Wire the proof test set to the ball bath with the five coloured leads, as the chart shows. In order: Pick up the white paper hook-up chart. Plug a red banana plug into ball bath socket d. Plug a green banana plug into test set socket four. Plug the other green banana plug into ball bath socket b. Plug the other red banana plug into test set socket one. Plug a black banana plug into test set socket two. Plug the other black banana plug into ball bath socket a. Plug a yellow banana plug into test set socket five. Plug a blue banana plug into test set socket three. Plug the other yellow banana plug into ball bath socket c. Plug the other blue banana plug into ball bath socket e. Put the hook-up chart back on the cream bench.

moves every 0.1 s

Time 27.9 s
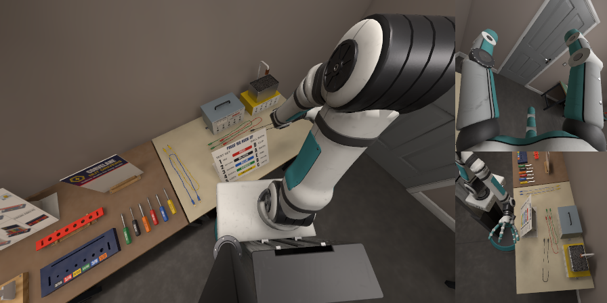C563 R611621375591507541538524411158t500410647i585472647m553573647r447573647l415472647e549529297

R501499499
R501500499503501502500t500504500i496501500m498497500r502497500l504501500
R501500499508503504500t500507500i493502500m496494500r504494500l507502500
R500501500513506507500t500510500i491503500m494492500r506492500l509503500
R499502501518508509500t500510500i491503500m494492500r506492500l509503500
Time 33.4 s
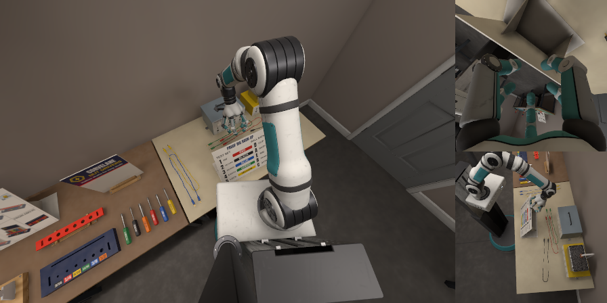C563 R515670374524586455596484522064t500460646i538488647m523532647r476532647l462488647e526551328

R505507499t500507500i493502500m495494500r505494500l507502500
R507511499t500510500i490503500m494492500r506492500l510503500
R509514499t500511500i489503500m494491500r507491500l511503500
R511518497t500511500i488504500m493490500r507490500l512504500
R511520495t500511500i488504500m493490500r507490500l512504500
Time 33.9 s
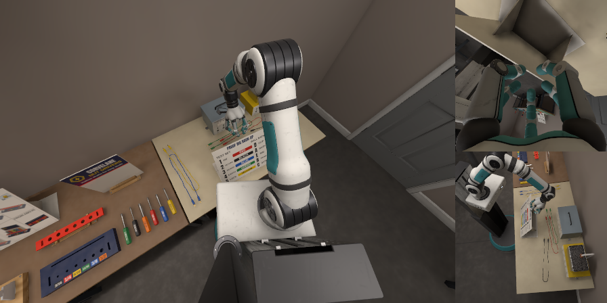C563 R518677374524586455596484522038t500473647i526492647m516522647r485522647l474492647e527554331

R509518491t500511500i488504499m493490499r507490499l512504499
R508515490t500511500i488504499m493490499r507490499l511504499
R507513490t500505500i494502499m496495499r504495499l506502499
R506510491t500505500i495501500m497496500r503496500l505501500
R504509493t500504497i494502496m496495496r505495496l507501496
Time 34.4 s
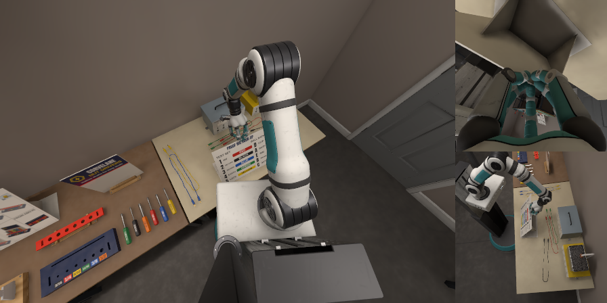C563 R522686370524586455596484522012t500486647i512496647m508511647r491511647l486496647e527555334

R503506495t500505496i492503495m495494495r506493494l509502494
R503503497t500507496i490503494m493492494r508490493l512503493
R502502498t500507497i490503495m493492495r508490494l512503494
Rt500508497i490504495m493491495r509490494l513503494
Rt500508496i489504493m492490493r509489492l514503492
Rt500509495i488505492r510488491l515504491
Rt500510494i487505491m491489491r511487490l516504490
Ri486505491m491488491r511486490l517504490
R502501498t500511494i485505490m490487490r512485489l518505489
R502500497t500512493i484506489m489486489r513485488l519505488
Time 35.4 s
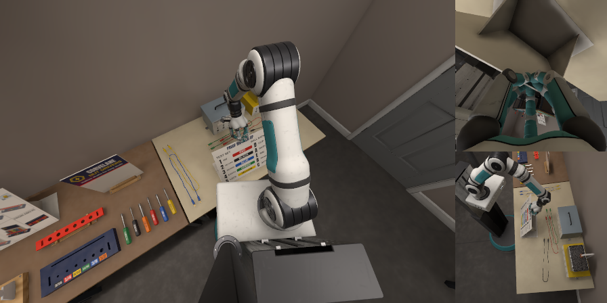C563 R522687369524586455596484522006t500489645i508497645m506507645r492509646l488497646e527556334

R503497496i483506488m489486488r513484487l520505487
R504493494t500514492i482507487m488485487r514483486l521506486
R504489493t500512493i484506489m489486489r513485488l520505488
R504486493t500510495i488505492m491489492r510488491l516504491
R504485493t500509495m491490492l515504491
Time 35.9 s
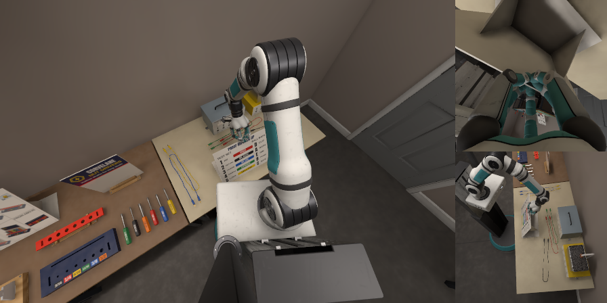C563 R524684366524586456596484522006t500489646i508497645m507507645r492509646l488497646e529552330

R504487495i489504492m492491492r509489491
R503491495i488505492m491490492r510488491
R502495497r510487490l516504490
Rt500510494i487505491m490489491r511487489l517504489
Rm491489491r511487490l516504490
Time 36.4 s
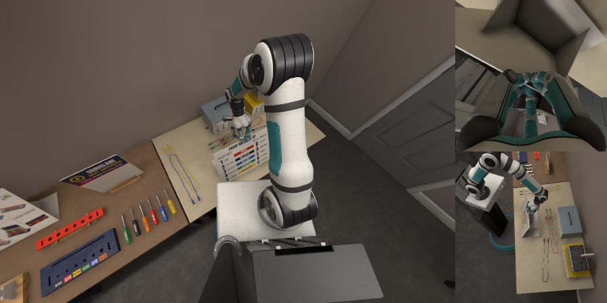C563 R525680365524586456596484522006t500489646i509496645m507507645r492509646l488497646e530549328

Rt500509494i487505492m491490492r510488490
R501498499i488505492
R503495497499499500500
R505492495t500510494i486505491m490489491r511486489l517504489
R509492490500499500500t500512493i484506489m489487489r512485487l519505487
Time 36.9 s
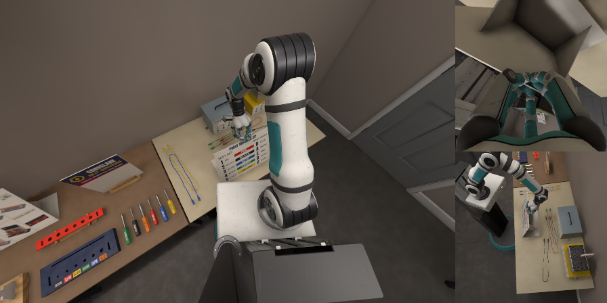C563 R525679364524586455596485523006t500489645i509496645m507507645r492509646l488497646e530548327

R513493485500498500500r513484487l520505487
R517494481
R520496479500499500500
R523499475500498499500
R524502474499498499500
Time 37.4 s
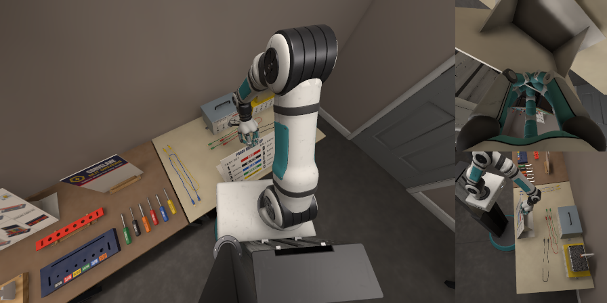C563 R535677354526586457595484526006t500489645i508496645m507507645r492509646l488497646e534542320

R519508479499498500500
R513514487
R506516495
R501514501
R499511503
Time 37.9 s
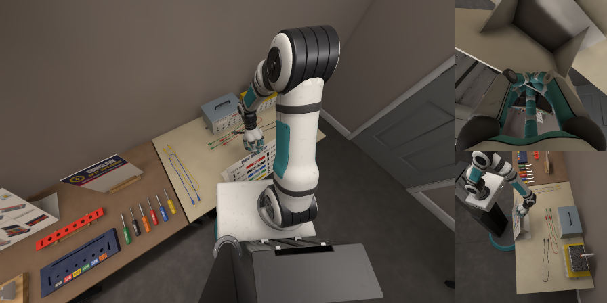C563 R541684348527586456595484527006t500489645i508496645m507507645r493509646l489497646e536544323

R498508503
R499505502
R500503502
R501502500r512485488l519505488
R501502499
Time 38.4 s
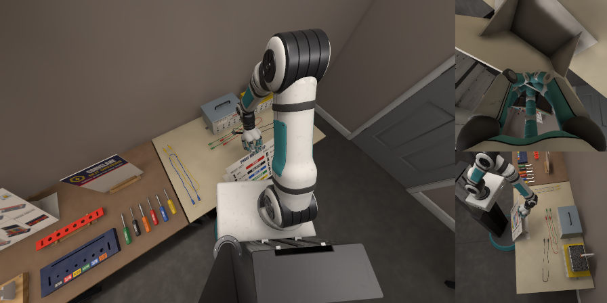C563 R540687350527586456595484528005t500489645i508496645m507507645r493509646l489498646e535546326

hold
hold
hold
R503503496501500501500t500508494i488505491m491490491r509488490l515504490
R503504495t500496498i502500497m500502497r501500496l501499496
R503504495501500500500t500482501i518495501m510516501r491514500l485494500
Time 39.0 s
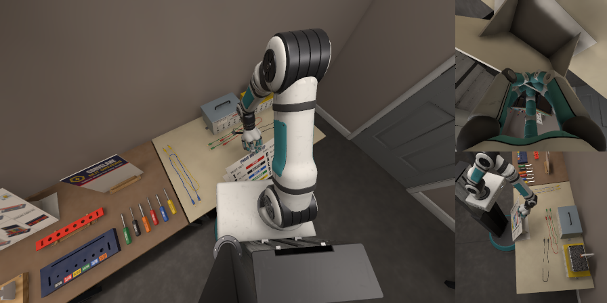C563 R540687350527586457595484527006t500488644i509496644m507507644r492509645l488497645e535546325

Rt500478502i523494502m513520502r488518501l480492501
Rt500480502m513521503r487518502l479492502
Rt500491501m510516502r493510502l488496502
R500496501t500498500m506511501r497504501l496499501
R499493503m501503500
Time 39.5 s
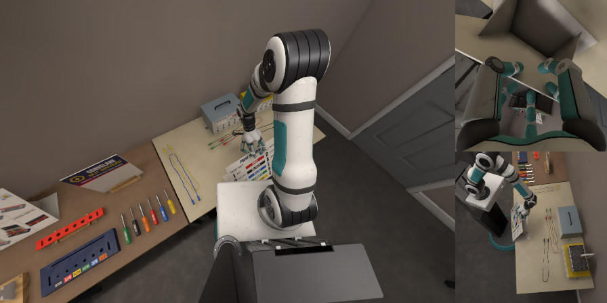C563 R540688349527586457595484527056t500465647i531490646m523532647r480528647l467489647e535546325

R497489505t500501500m498497500
R496485507m497495500
R495479509
R495474510501500501500
R497468505502500502500
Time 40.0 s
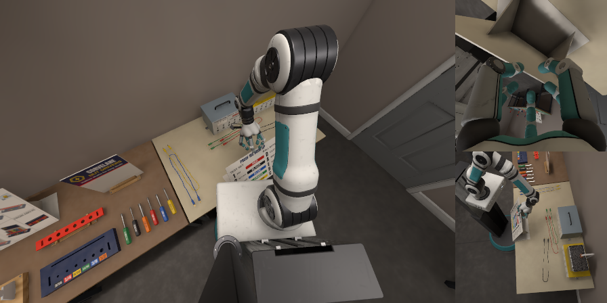C563 R537678354526587458595484527053t500466647i532490646m520528647r480528647l468490647e535542321

R502463498503500502500
R507465489504500502500
R511471483505500503500
R511477482504500503500
R510481485503500502500
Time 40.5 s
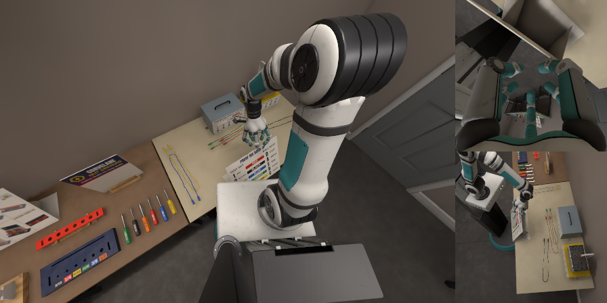C563 R540661349522591465596487526053t500466647i532490646m520528647r480528647l468490647e541531302

R508486489503500502500
R506490492
R504494495
hold
hold
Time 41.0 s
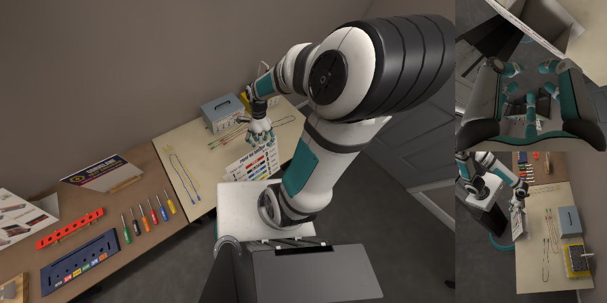C563 R542657346520593468596488526053t500466647i532490646m520528647r480528647l468490647e543529294

hold
hold
hold
B504495506
B511487517
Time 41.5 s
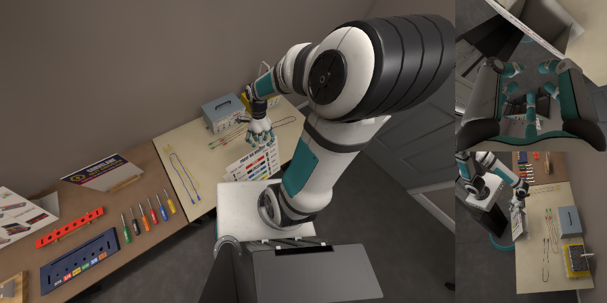C562 R542657346521592468596488526053t500466647i532490646m520528647r480528647l468490647e544528294

B520478528
B527471538
B534464547
B539460554
B542457559
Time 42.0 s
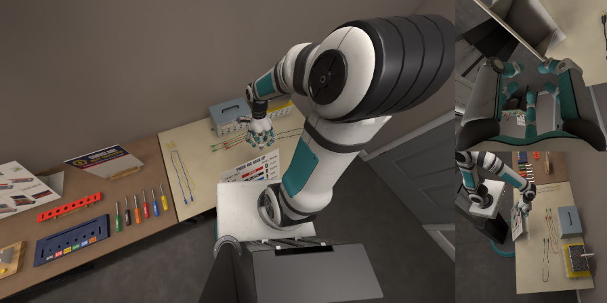C563 R542657346520593468596488526053t500466647i532490646m520528647r480528647l468490647e541529292

B543455561
B544454561
B542456559
B539460555
B534465548
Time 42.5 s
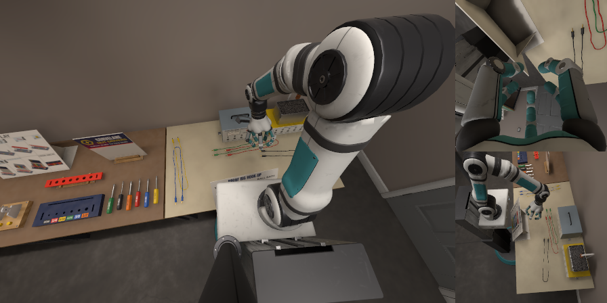C563 R542657346520592468596488526053t500466647i532490646m520528647r480528647l468490647e541529292

B528471540
B520478529
B512486518
hold
hold
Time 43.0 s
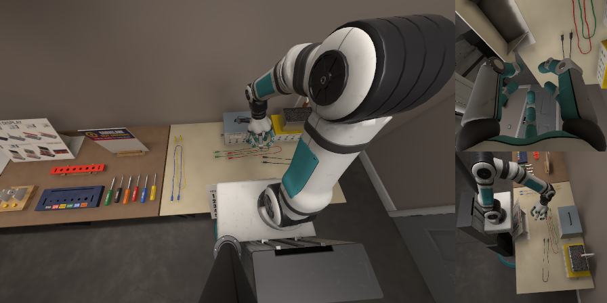C563 R542657345520592468596488526053t500466647i532490646m520528647r480528647l468490647e542529293

hold
hold
hold
hold
hold
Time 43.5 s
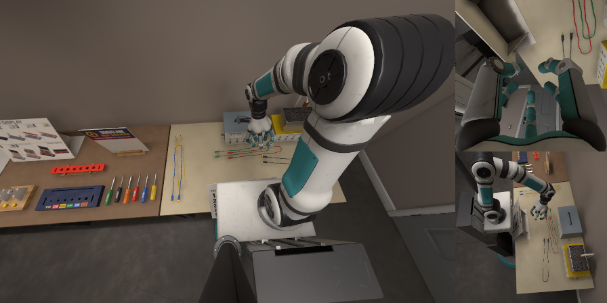C563 R542657346520592468596488526053t500466647i532490646m520528647r480528647l468490647e543529294

hold
R505503506503499499500t500502500i499500500m499498500r501498500l503501500
R509506515507497498500t500506500i495501500m497496500r503495500l506502500
R513509524511495497500t500509500i492502500m495493500r505493500l509503500
R515512531514493497500t500510500i490503500m494491500r507491500
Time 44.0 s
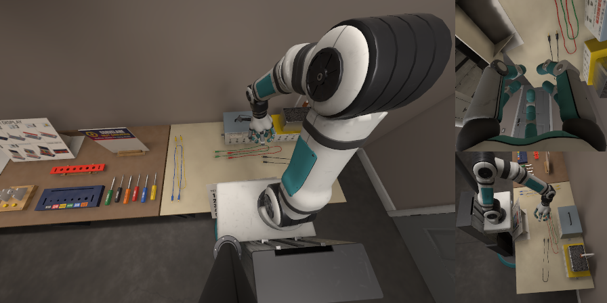C563 R546661355525595480594481529040t500473647i527491647m517523647r483523647l474492647e543529295

R516513539516491498500t500505500i496502500m497496500r504496500l506502500
R515513545518489498500t500504500i495502500m497496500r504496500l505501500
R512513548520487499500t500503499i496501499m497497498r503496498l505501498
R507511549520485500500t500509496i487504494m492489494r508489494l513504493
R501510547519483502500t500501500i498501500m499498500r501499500l501500500
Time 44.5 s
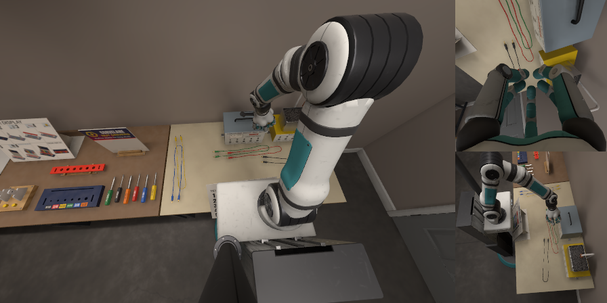C563 R551668381526595519585468542018t500483644i516495644m510514644r491513644l485495644e543532302

R495510546518481504500t500503499i495502498m497496498r503495498l506502498
R488510542517480507500t500496502i505499503m503504503r497504503l495498503
R482510535515479508500i503499502m502502502l496499502
R485507521510485507500
R490504508505491505500
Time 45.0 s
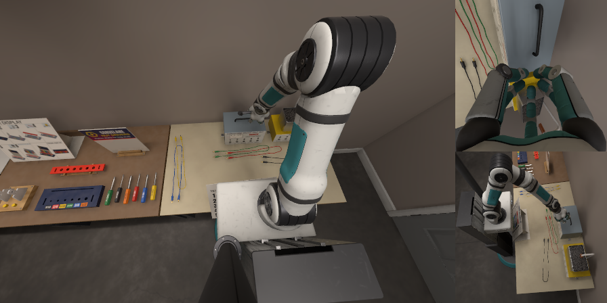C563 R543674400505589546573466559025t500479646i519494646m512516647r489516646l481494646e544535311

R493502503503494503500
R494502502502494503500
R495502503503495503500
R495502504502495503500
R494502503502495503500
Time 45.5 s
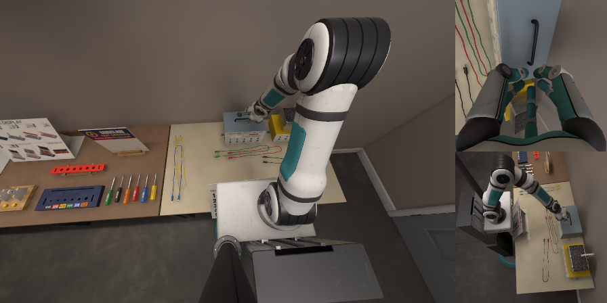C563 R539675402495587550568466565025t500479646i519494647m512516647r488516647l481494647e545537313

R494503502501495503500
R494503502501494503500
R487506501501490506500
R476513497501483511500
R470519489499478515500
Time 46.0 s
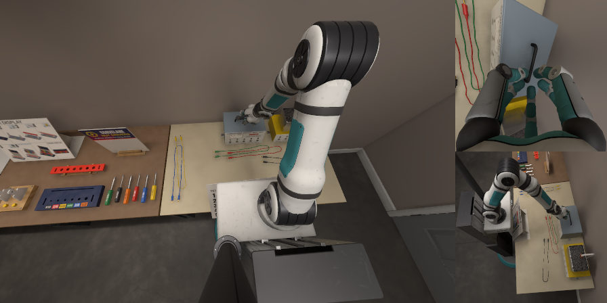C563 R531679403478585549559472576025t500479646i519494647m512516647r488516647l481494647e546540318

R471521480496477516500
R475522471493478516500
R481523464490480515500
R488525460488482513500
R495528458486483511500
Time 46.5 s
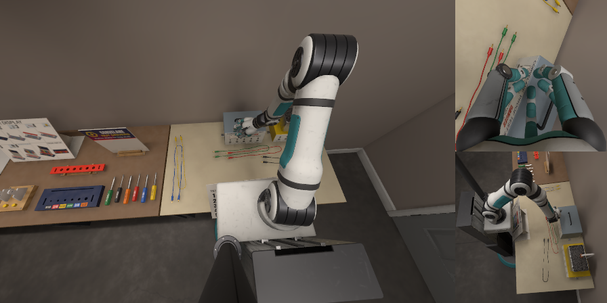C563 R517693384439578516526501596025t500479646i519494647m512516647r488516647l481494647e552550331

R502531461486486508500
R508535467488489504500
R511535477491493501500
R510533486494497498500
R507528492497499496500
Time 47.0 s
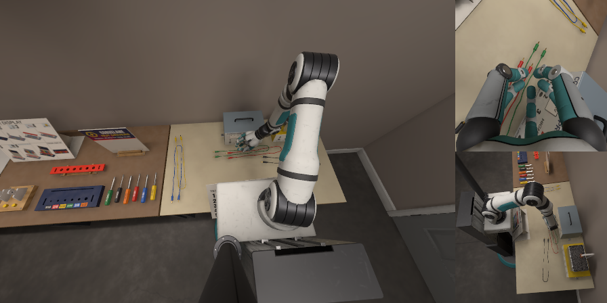C563 R521712370435576493512519597025t500479646i519494647m512516647r488516647l481494647e558566344

R503521496499500497500
R500513498500500498500
R500507499
R500502500
hold
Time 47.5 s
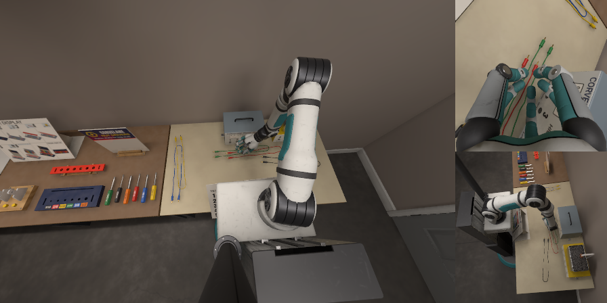C563 R521718369437578493513519597025t500479646i519494647m512516647r488516647l481494647e557571347

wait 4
R500499499
hold
R500500499
hold
hold
R500504499
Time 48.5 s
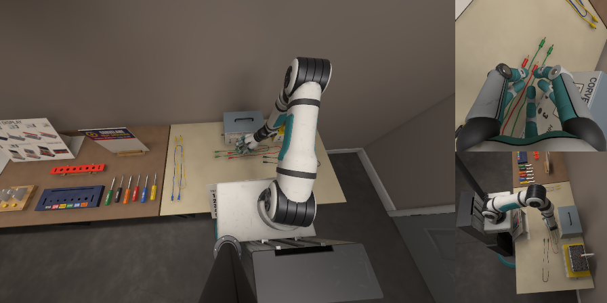C563 R521718369437578493513519597025t500479646i519494647m512516647r488516647l481494647e557571347

R499510498
R499516499
R499520501500499500500
R498522503500498500500
R498522506500498500500
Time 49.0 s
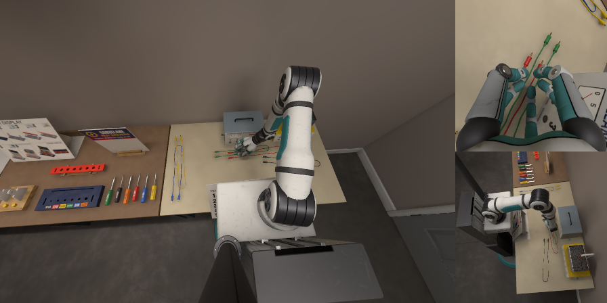C563 R520729370437577491511520597025t500479646i519494647m512516647r488516647l481494647e557580351

R498518507500498499500
R499514507500498499500
R500510506501498500500
R500507505
R500504502
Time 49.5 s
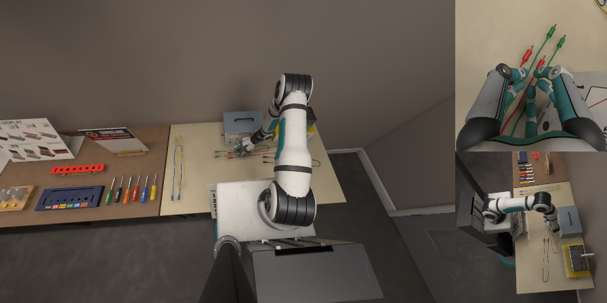C563 R519736374438578489508520598025t500479646i519494647m512516647r488516647l481494647e556588354

R500501500500500500500
hold
hold
R492502492
R483506485500501500500
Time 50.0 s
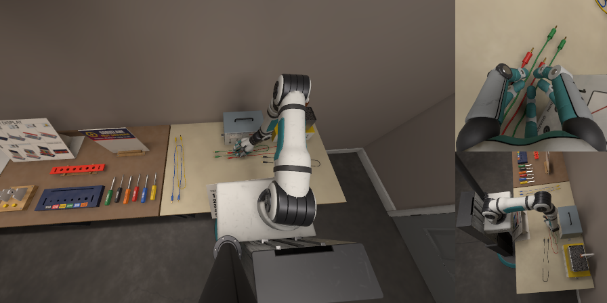C563 R517737372438578489508520598025t500479646i519494647m512516647r488516647l481494647e554589354

R479510483
R481511484500501500500
R486510488
R493509493
R497507497
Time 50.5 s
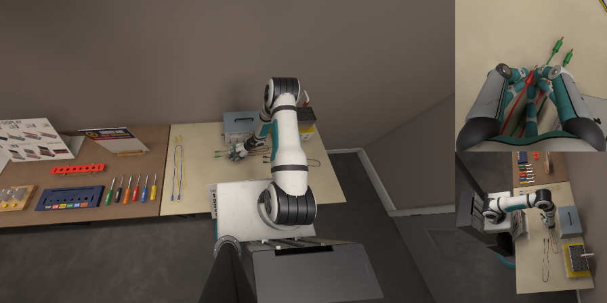C563 R509742366438578490509520598024t500479646i519494647m512516647r490516646l483494646e548593356

R499505498
R498505498500500501500r497501501
Rr495502502l495501502
Rr494503503l494501503
Rr493503503l492501503
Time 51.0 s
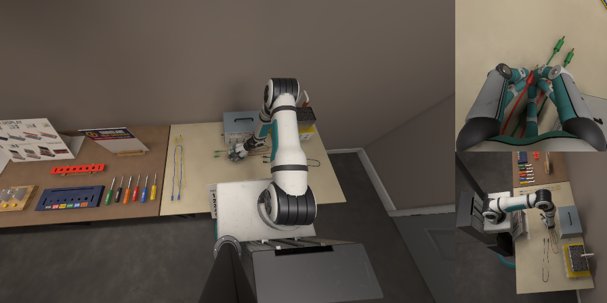C563 R509743367438578491510519598023t500479646i519494647m512516647r492515645l485493645e548593356

Rr492504503
Rr491504504l491501504
Rt500501500i498500500m499499500r495502503l495502503
R498502497t500505500i495501500m497496500r499498502l500502502
R498501497t500508500l501502502
Rt500505500i495502500m496496500r500497501l502502501
Rt500505500i495502500m496496500r497501501l497501501
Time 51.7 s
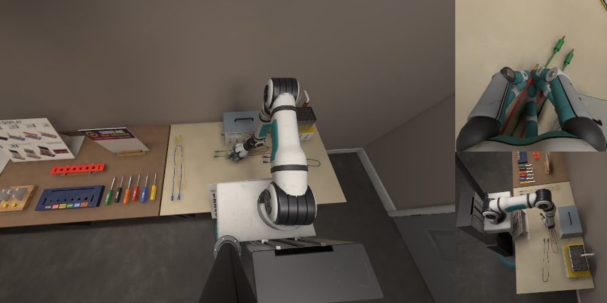C563 R509742366438578491509519598014t500486647i515495647m510513647r493513646l487494646e548593356

Rt500504500i495502500m496496500
R500500499t500503498i496502497m497496497r501495498l504503498
Rt500505497i493502495m495494495r504491496l508504497
Rt500505497i493502495m496494495
Ri494502497l508504497
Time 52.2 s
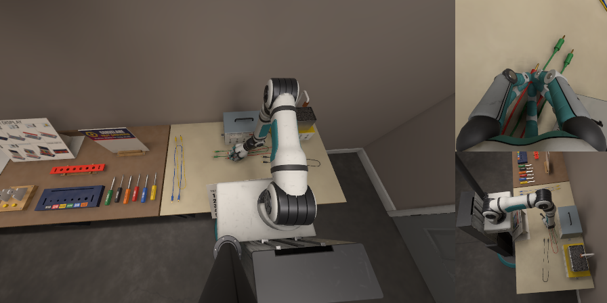C563 R509743366438578490509519598007t500489645i510497645m506509645r494512646l488495646e548593356

hold
R501497499
R501494499
R500488499
R500482499
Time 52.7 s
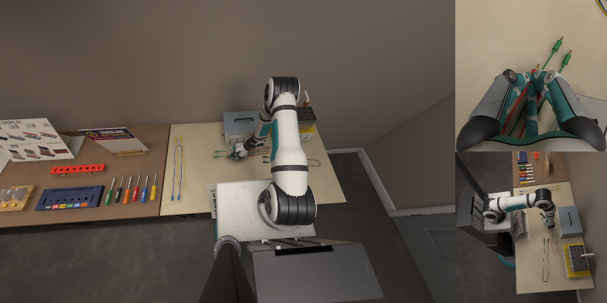C563 R509740366438578490509520598007t500489646i510497645m506509645r494512646l489495646e548591355

R501479499
R501480499
R501485499
R501490500
hold
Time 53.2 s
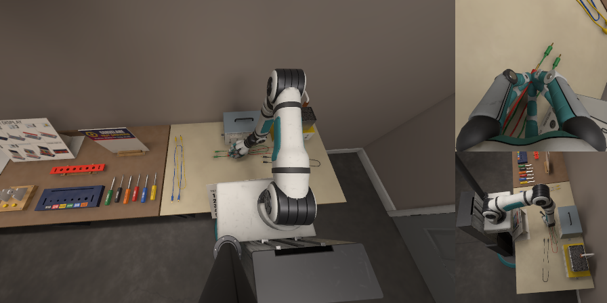C563 R509731366438578490509520598007t500489646i510497645m506509645r494512646l489495646e548583353

R500498499
hold
hold
hold
R502495499500505500500
R505492499500512500500
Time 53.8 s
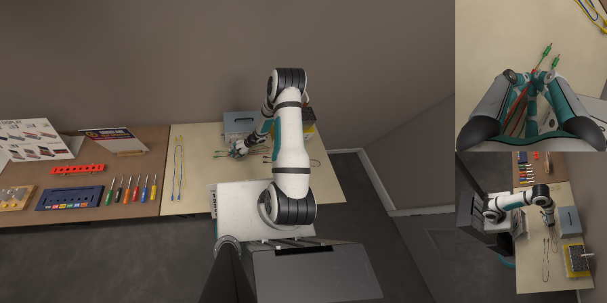C563 R509730366437578492512520597007t500489646i510497645m506509645r494512646l489495646e548581352

R510490499500517500500
R516490499500522500500
R524490499501526500500
R532491500501528501500
R539494500500528501500
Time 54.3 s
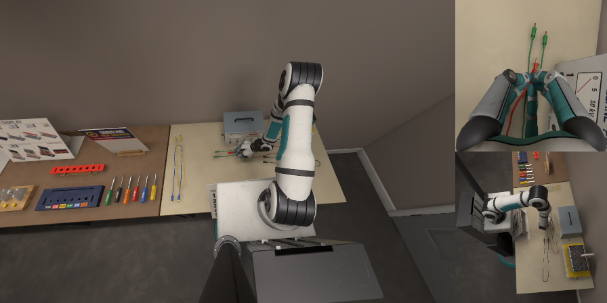C563 R519725367440577520552520583007t500489646i510497645m506509645r494512646l489495646e557575349

R543496500500527500500
R545497500501525500500
R548498500501524500500
R550499500500523500500
R551500500500521500500
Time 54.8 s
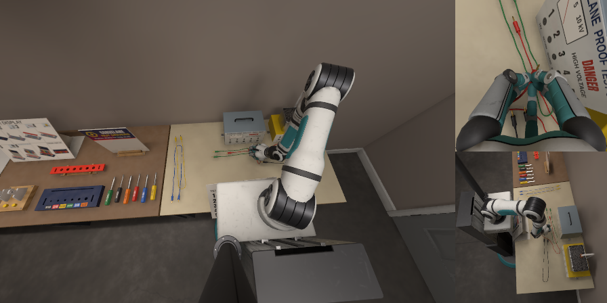C563 R545724369455577546585520550007t500489646i510497645m506509645r494512646l489495646e575574344

R552501500500520500500
R554501500500519500500
R555502500501517500500
R555502500501516499500
R555503501500515499500
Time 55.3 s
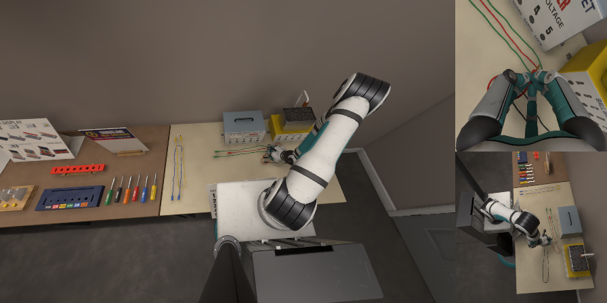C563 R576725370473576559596520518007t500489646i510497645m506509645r494512646l489495646e594576335

R555503501500514500500
R556504501500513500500
R557505502500512499500
R557506503500511499500
R556506503501510500500
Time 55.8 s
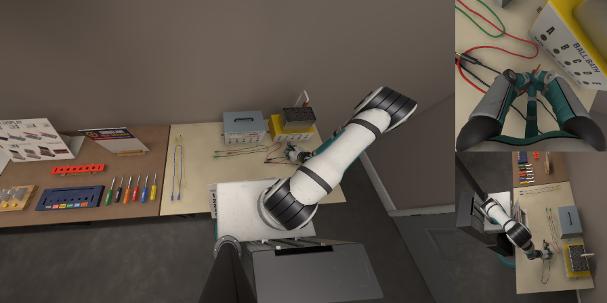C563 R608728372488576564598520495007t500489646i510497645m506509645r494512646l489495646e607580325

R551507505501508500500
R546507508500506499500
R537507511500504499500
R529506513500503500500
R518505513500502500500
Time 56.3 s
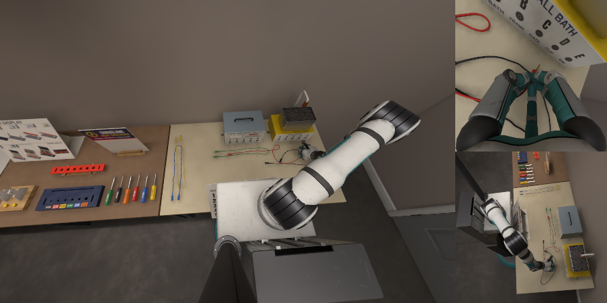C563 R631733377494576565597521485007t500489646i510497645m506509645r494512646l489495646e614587321

R509503513
R503501509500501499500
R500500504
R499500501
R499499500
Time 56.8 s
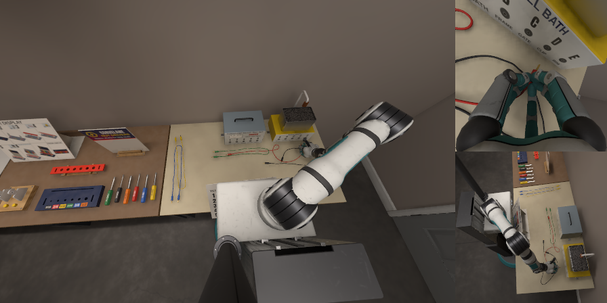C563 R634734382495576565596520483007t500489646i510497645m506509645r494512646l489495646e614589322

hold
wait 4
R498499499
hold
hold
hold
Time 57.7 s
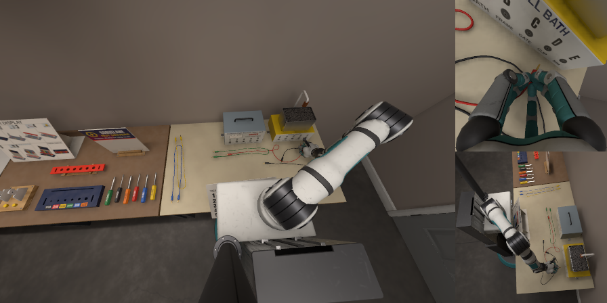C563 R634734382495576565596520483007t500489646i510497645m506509645r494512646l489495646e613589323

R499498506501499500500
R498498512501498500500
R498499514501497500500
R499499513501497500500
R499499510
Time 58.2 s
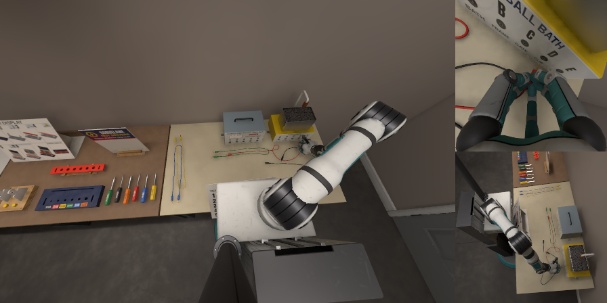C563 R633734388492575566597521488007t500489646i510497645m506509645r494512646l489495646e612591325

R500498506
R499498503
hold
R499499500
hold
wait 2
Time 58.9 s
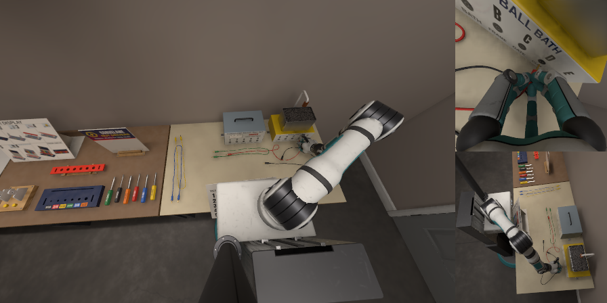C563 R633734390492575566597521488007t500489646i510497645m506509645r494512646l489495646e612592326

R500498500501499500500
R500498502
R500498502
R499498502
R499498502
